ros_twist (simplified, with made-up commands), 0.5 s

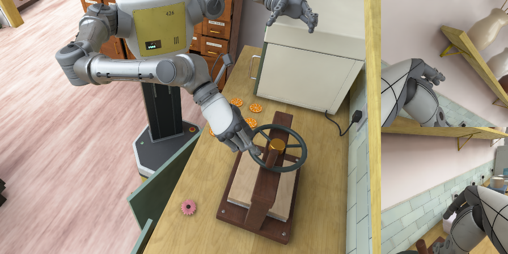R 837 54 1289, 33 62 -72, 94 -30 17, 32, tips 13 18 134, 16 84 135, 7 47 80, -11 43 71. L 532 318 1397, 80 -59 -9, -59 -80 -11, 104, tips 9 10 133, 25 -112 135, 6 -113 135, -11 -113 131. Camera 1166 -206 1801, -62 19 -76, 32 95 -2

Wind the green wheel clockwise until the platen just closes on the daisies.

finished: true
